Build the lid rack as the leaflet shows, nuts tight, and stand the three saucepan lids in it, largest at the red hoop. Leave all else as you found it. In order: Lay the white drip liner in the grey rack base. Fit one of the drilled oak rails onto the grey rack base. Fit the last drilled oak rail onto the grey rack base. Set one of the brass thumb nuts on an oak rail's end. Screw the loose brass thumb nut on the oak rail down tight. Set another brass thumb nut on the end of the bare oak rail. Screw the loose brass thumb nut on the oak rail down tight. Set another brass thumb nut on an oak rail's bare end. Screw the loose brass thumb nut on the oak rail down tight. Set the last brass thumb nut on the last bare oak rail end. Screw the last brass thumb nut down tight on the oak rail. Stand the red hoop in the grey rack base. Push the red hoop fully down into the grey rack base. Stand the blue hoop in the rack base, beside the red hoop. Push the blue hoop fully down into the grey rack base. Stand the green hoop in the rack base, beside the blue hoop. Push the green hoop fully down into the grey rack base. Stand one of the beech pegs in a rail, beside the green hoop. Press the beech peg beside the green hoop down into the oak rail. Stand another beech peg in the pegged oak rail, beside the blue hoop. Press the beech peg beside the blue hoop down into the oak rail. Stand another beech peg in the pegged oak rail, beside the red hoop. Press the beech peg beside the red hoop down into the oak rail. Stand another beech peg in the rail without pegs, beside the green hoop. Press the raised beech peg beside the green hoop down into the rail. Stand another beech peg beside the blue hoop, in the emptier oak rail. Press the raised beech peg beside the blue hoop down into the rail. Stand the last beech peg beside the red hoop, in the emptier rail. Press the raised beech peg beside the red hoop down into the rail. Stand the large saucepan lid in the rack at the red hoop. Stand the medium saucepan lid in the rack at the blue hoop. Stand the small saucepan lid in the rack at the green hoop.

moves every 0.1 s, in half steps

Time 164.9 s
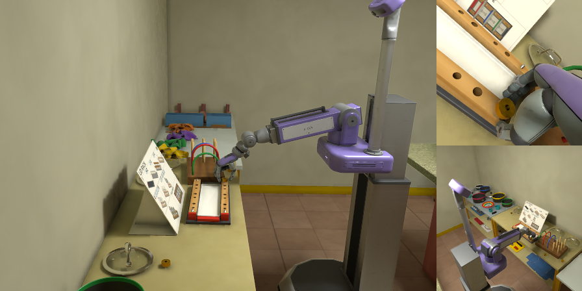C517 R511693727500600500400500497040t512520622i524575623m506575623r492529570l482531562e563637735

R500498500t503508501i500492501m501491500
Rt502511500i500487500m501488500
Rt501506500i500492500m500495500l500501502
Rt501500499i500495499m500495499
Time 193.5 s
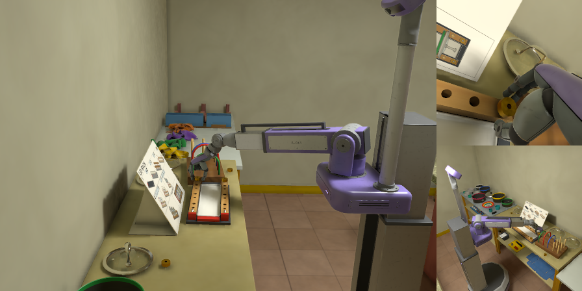C517 R478692727502600501403502526038t514521622i524574623m506574623r491531578l482532570e526637707

R500498504498386502500
R500496504496384502500
R498496502496388502500
R498496500496420502500
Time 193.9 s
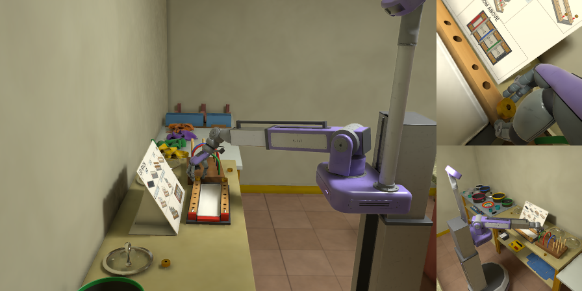C517 R478692727500600502412501452038t514521622i524574623m506574623r491531578l482532570e521637726

hold
hold
hold
hold
Rt501503500i500495500m500497500
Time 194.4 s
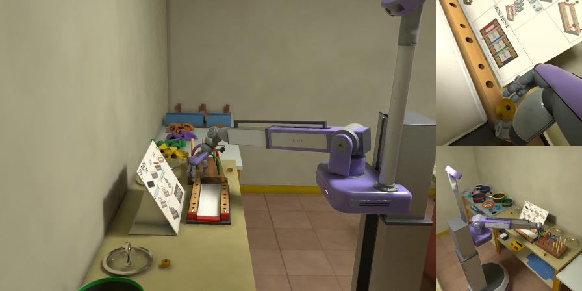C517 R478692727500600500416500445038t514521622i524574623m506574623r491531578l482532570e519638730

R500498498t501506500i500493500m500494500
Rt500509500i500493500m500495500
R500498498t500504500i500494500m500495500
Rt500504500m500495500
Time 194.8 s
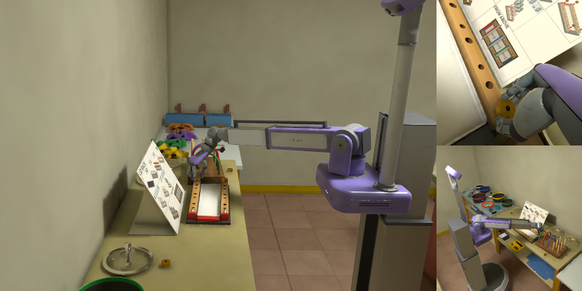C517 R477692727500600500416500445026t515526622i524567623m506568623r491531578l482532570e518638730

R500498500500498500500t500502499m500499499
Rt501507498i499495499m500498499r500500498l501500499
R502500500500506500500t501512497i499494499m500496498r500499496l502499496
R502500500500544500500t501513496i499493498m500495498
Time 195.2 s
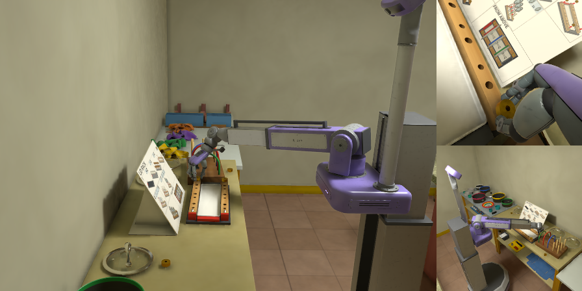C517 R477692727500600500416500445024t515527622i524565623m506568623r491531577l482532568e518638730

R500500500500586500500i499492498m500494498r500499496l502499496
R500498500502610500500r500499496l501499496
R502498500502614500500r500499496l501499496
R502498500502614502500r500499496l501499496
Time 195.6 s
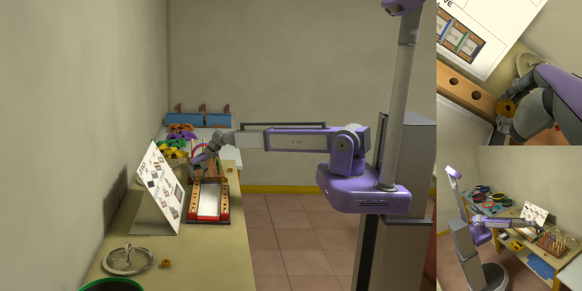C517 R477692727501600500402501518023t515528621i524565623m506568623r492529572l484530562e525637715

R502498500502612502500r500499496l501500497
R502498500502612500500
R500498500502612500500m500493498r500499496l500501498
R502498502502612500500
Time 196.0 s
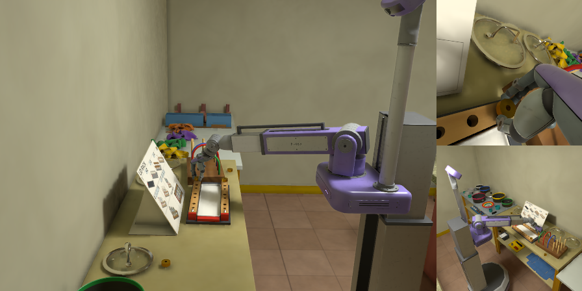C517 R477692727500600499441501581023t515528621i524566623m506568623r492528569l484530559e521637698

R502498502502614500500t502511497r500500496l500501498
R502498502502616498500
R502498502502618498500
R504498500502618498500r500500497
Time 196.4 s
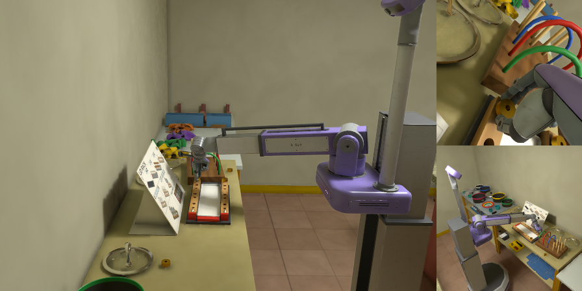C517 R477692727499600500516501599023t516528622i524565623m506567623r492528566l483531557e503638691

R504498500500616498500
R504498500500616498500
R502498500498616498500
R502498500498614498500
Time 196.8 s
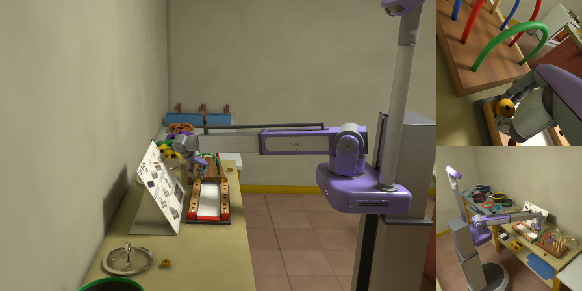C517 R477692727499600500581501558023t516528622i524565623m506567622r492528565l483531557e483638698

R502498500498612498500
R504498500500580498500
R504498500500538498500
hold
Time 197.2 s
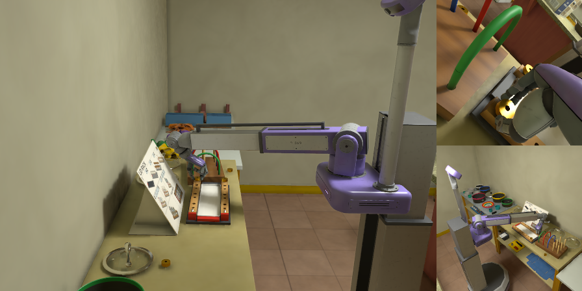C517 R477692727500600500599500516023t516527622i524565623m506567622r492528565l483531557e474638709

hold
R502498498500494500500t500510497i499494499m500496499
R502498498500484500500t500504499i500497500m500498500r500500499
R500498498500450500500t500499500i500501500m500501500r500500499
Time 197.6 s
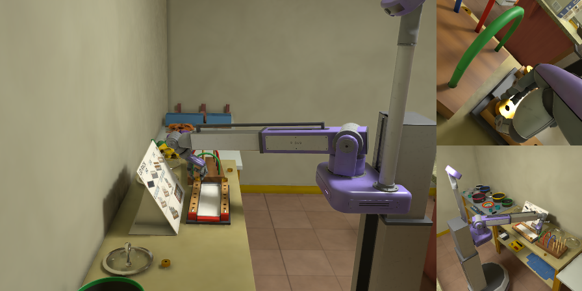C517 R477692727500600500597500522024t517527622i525566623m506567623r492528565l483531557e474638709

R500498498500412502500r499500500
R500498498500388502500t499499500i500501500r499500500
R502498498500382500500t499499500i500501500m500501500r500500499
R502498498502382500500t499498500i500503500m500503500r500500499
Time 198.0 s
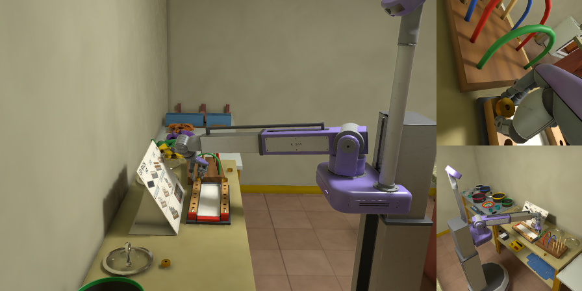C517 R477692727500600499566501575027t516526622i525568624m506568623r492528566l483531557e485638696

R500498498502382502500t500495500i500509500m500506500r500500502l500500502
R502496498502382502500t499496500i499507499m500506500r500501506l500500506
R504496500502382502500i499503499m500503500l500499508
R504496500500382502500r500500505l499501508
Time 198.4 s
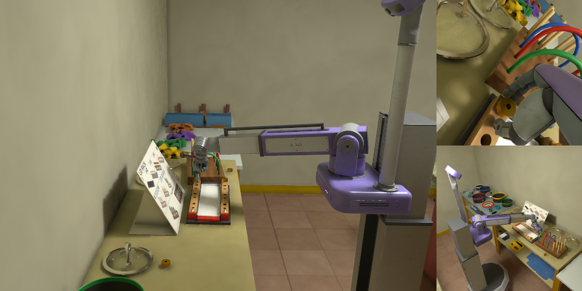C517 R477692727501600499494501600038t516522622i524575623m506574623r492529571l483531562e505638691

R504496500500382502500r500501503l499501504
R504496500502384502500r500501503l500501503
R504496502502388504500r500501503l500501502
R502496502500390504500r500501503l500501502
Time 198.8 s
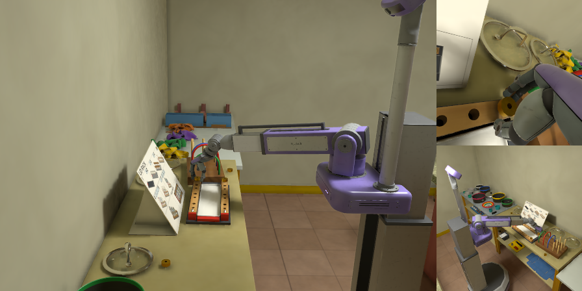C517 R478692726502600499420502560038t515521622i524574623m506574623r492530576l482532567e522637700

R502496504500388504500l500501502
R500496504500388504500r499501502l500501504
R500496504500386504500l500500503
R500496504500382504500
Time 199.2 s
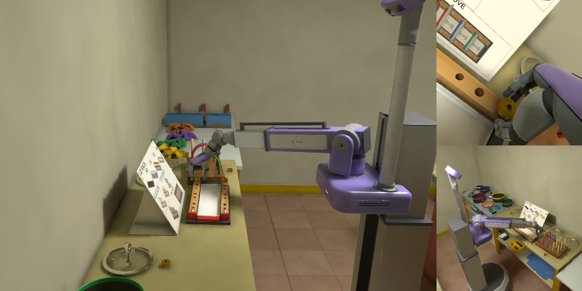C517 R478692727501600500401501488038t515521622i524574623m506574623r491531578l482532570e525637717

R500496504500386502500
R500496504500418502500
hold
hold
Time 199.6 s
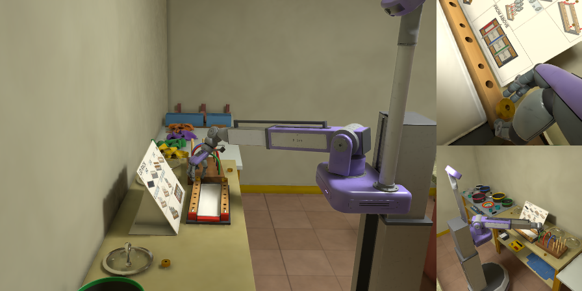C517 R478692727500600501416500445038t515521622i524574623m506574623r491531579l482532570e519638730

R502500500500498500500
R502500500
hold
R500498498t500502500i500498500m500497500
Rt500506500i500495500m500494500
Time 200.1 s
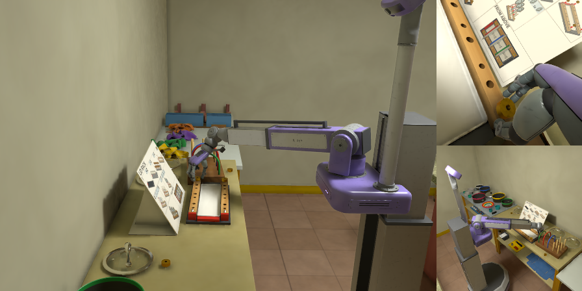C517 R478692727500600500417500445036t515522622i524573623m506573623r491531579l482532570e518638730

R498498498t500509500i500492500m500494500
Rt500504500i500493500m500495500
R500498498t500499500i500496500m500495500
Rt500501499i500499500m500499500
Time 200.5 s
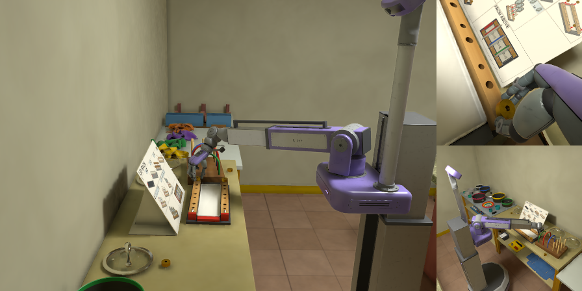C517 R477692727500600501417500445027t515525622i524566623m506567623r491531579l482532570e518638730

Rt500507498m500499499r500500498l501500500
Rt501512497i500497499m500498498r501499496l501499496
R502498500500516500500t500509498i500498499m500498499l502499496
R500498500500558500500r500499496l502499496
R500498498500594500500t501509498i499497500m500497500r500499496l501500496
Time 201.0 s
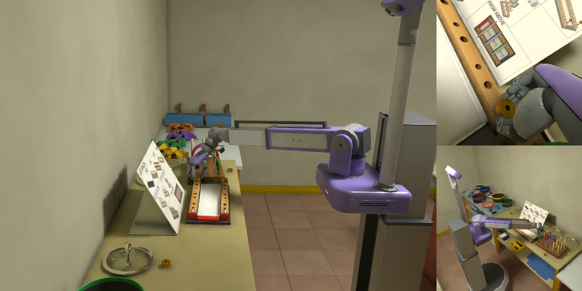C517 R477692727501600500409501457025t514526622i524566622m506567622r492530575l483531566e520638727

R502498498500614500500t502511498i499496500m500496499r500499496l501499496
R500498500500616502500t503512497r500499496l501499496
R500500500502614502500i499495499m500494498r500499496l501500496
R500500500502612500500r500499496l501500497
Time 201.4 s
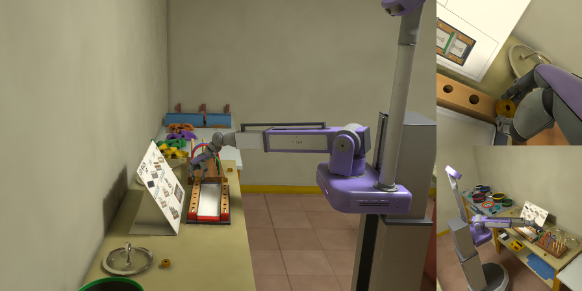C517 R477692727501600499406501533024t515528622i524566623m506567623r492529571l484530561e526637709

R500498500502610500500r500499496l500500498
R500498500502612500500r500499496l500500498
R500500500504614500500
R500498502504616498500r500500497l500501499
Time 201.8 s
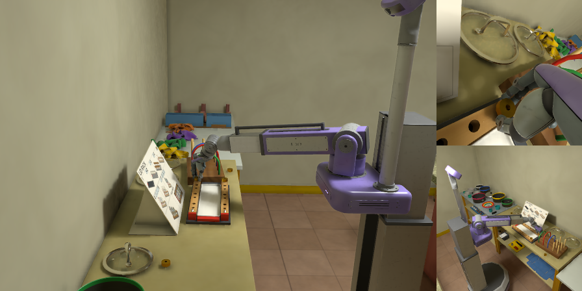C517 R477692727500600499454501589024t515528622i524566623m507567623r492528567l483530558e516637695

R502498502502616498500
R502498502502616498500
R502498502502616498500t502510497r500501497
R502498502502618498500
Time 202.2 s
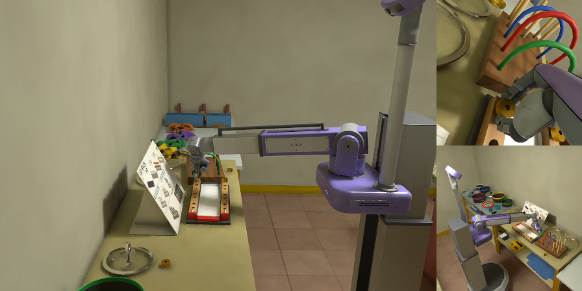C517 R477692727499600499531501595024t516528622i524566623m507567623r492528565l483531557e496638692

R504498502500618498500
R504498500498616498500
R504498500498616498500
R504498500500606498500
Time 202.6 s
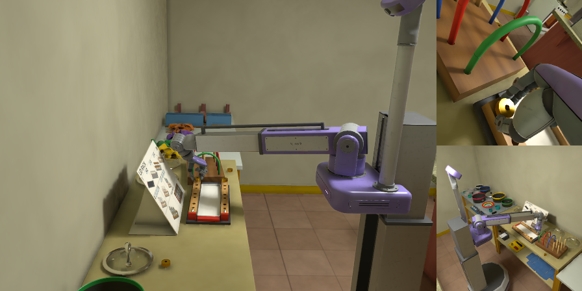C517 R477692727499600500589501545024t517527622i524566623m507566623r492529564l483531557e478638702

R504498500500568498500
hold
R504498500498504498500
hold
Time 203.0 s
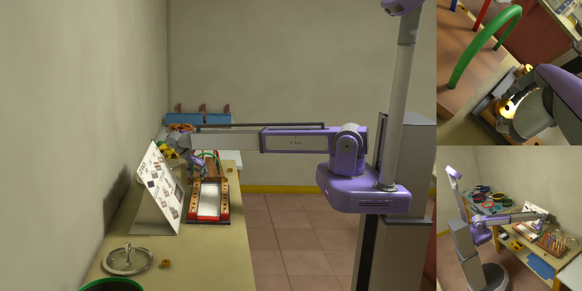C517 R477692727500600500599500516024t516527622i524566623m507566622r492529564l483531557e474638709

R502498500m499496499
R502498500500496500500t500505499i500498500m500498500r500500499
R502498500500492500500t500499500i500501500m501500500r499500500l499500500
R502498500500466502500m500501500r499500500l499500500
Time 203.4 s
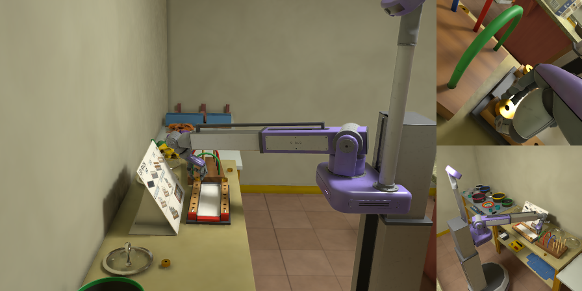C517 R477692727500600500599500517025t516526622i524566623m506566623r492529564l483531557e474638709

R500498498500426502500t500499500i500501500r500500499l501500500
R500498496500396500500i500501500m500501500r501500500l501500500
R500498496500386500500t500499500i500501500m500502500
R500498500500384500500t500495500i500505500m500506500r500500501l500500502
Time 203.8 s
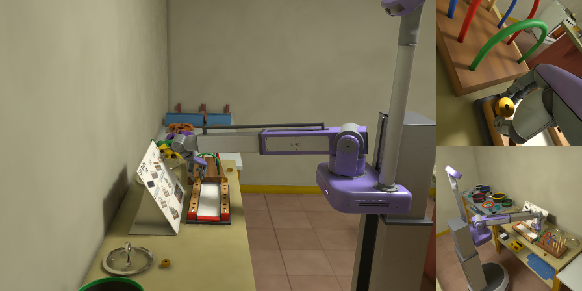C517 R477692727500600499571500570029t517525622i524569623m507569623r493529564l483531556e483638697

R502498500500384502500t499496500i500506499m500507499r499500503l500500507
R502498498502384502500i500505500m500504500r499501509l500500505
R504496498502384502500i500502500l500501507
R502496500502384502500t499500500l500500506
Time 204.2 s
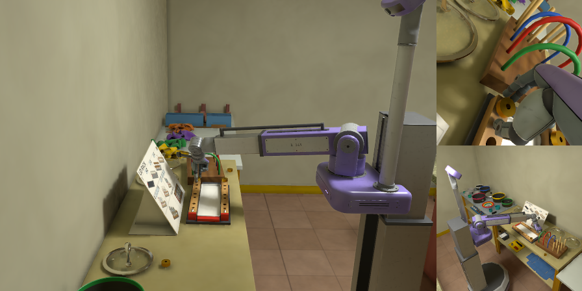C517 R477692727501600499501501600038t516521622i524575623m506574623r492529572l483531562e503638691

R504498500500384502500r500502505l500501508
R504498500500386502500r500501503l500500505
R504496502500388504500r500501503
R502496504500390504500l500501502
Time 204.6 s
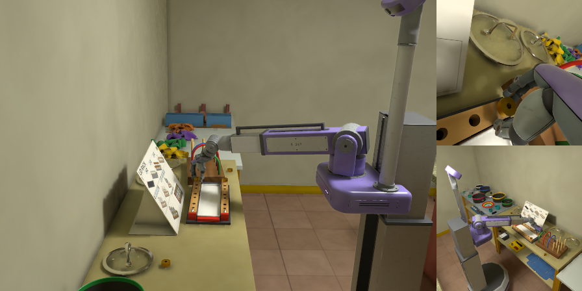C517 R478692726502600500430502572038t515521622i524575623m506574623r492531577l482531569e521637698

R502496504498392504500
R500496504498390502500
R500496504498386502500
R500496502498384502500
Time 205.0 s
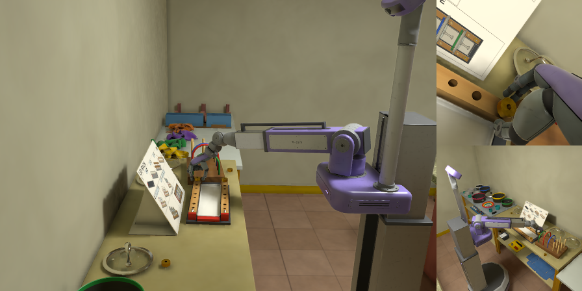C517 R478692727502600501400502505038t515521622i524575623m506574623r492531578l482532570e526637715

R500498502498384502500l500500501
R500496502498404502500
R500496502498444502500
hold
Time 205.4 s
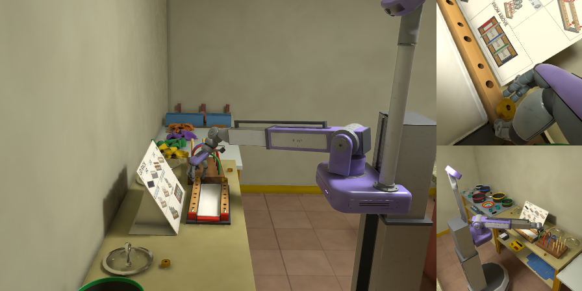C517 R478692727500600501416501446038t515521622i524575623m506574623r492531578l482532570e519638730

R500498500
hold
hold
hold
R500498498t500503500i500497500m500496500
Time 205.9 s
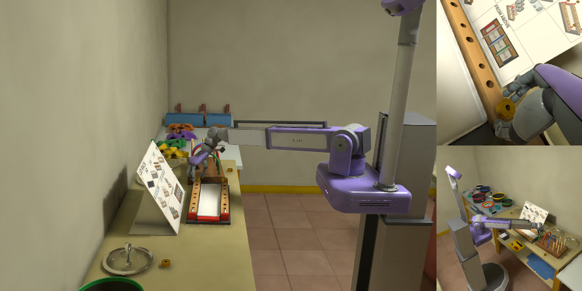C517 R478692727500600500417500445038t515521622i524574623m506574623r492531578l482532570e518638730

Rt500507500i500493500m500495500
R498498498t500505500i500490500m500494500
Rt500504500i500495500m500494500
Rt500499500i500495500m500494500
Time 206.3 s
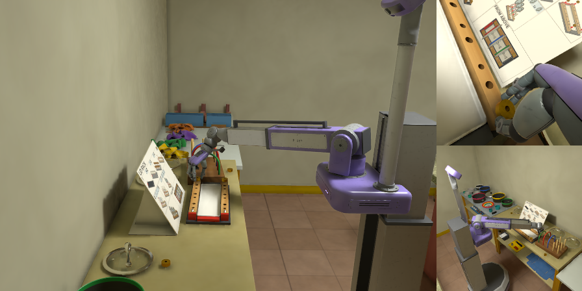C517 R477692727500600500417500445027t515525622i524567623m506567624r492531578l482532570e518638730

Rt500504498i499498499m500499499
R502500500t501510497i499496499m500498498r500499496l501500497
R502500500500508500500i499497499l502499496
R502498500500544500500m500496499r500499496
R502498500500584500500i499496499r500499496l501499496
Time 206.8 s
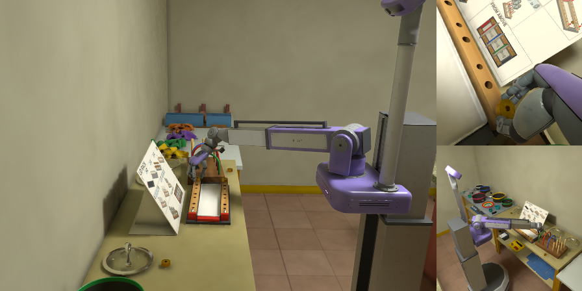C517 R477692727500600500411501453025t515527621i524566623m507567622r492530575l483531567e520638728

R502498500500610500500r500499496l501499496
R502498500500616500500t501509498i499495499r500499496l501499496
R500498500502614502500t502510498i499493499m499495498r500499496l501500496
R500498500502612502500t502511497m499494498r500499496l501500497
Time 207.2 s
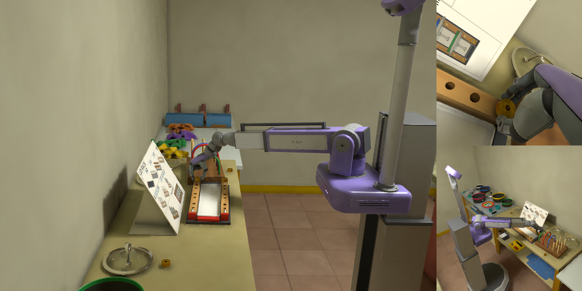C517 R477692727501600499404501527024t514528621i524567623m506568623r492529571l484530562e526637710

R500498500502610500500r500499496l501500497
R500498500502612500500r500499496l500500498
R502498500504614500500
R502498502504616500500t503510497i499492498r500500497l500501499
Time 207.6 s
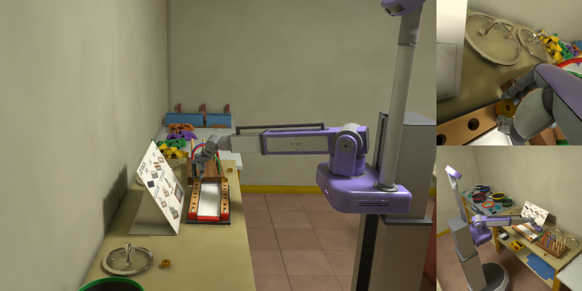C517 R477692727500600499449501586024t514528621i524567623m506567623r492528567l483530558e517637695

R502498502502616498500
R502498502502616498500
R502498500500618498500r500500497
R502498500500616498500
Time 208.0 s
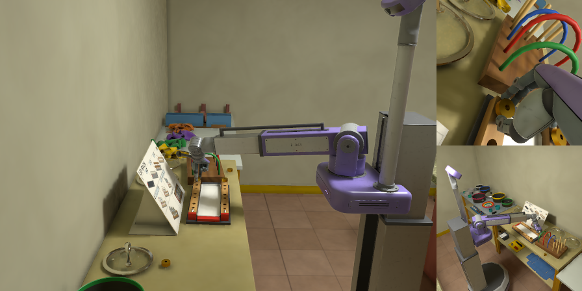C517 R477692727499600500515501599024t515528621i524566623m506566622r492528566l483531557e498638691

R502498500500616498500
R502498500500618496500
R502498500500618498500
R502498500498614498500
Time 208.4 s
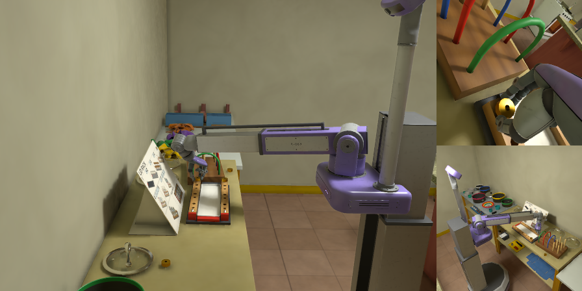C517 R477692727499600500587501550024t515528621i524566623m506566622r493528564l483531557e479638701

R502498500498580498500
R502498500498540496500
R504498500498510498500t501509498i499494499m501497499r499501498
Rt501507498i499495499m501499499
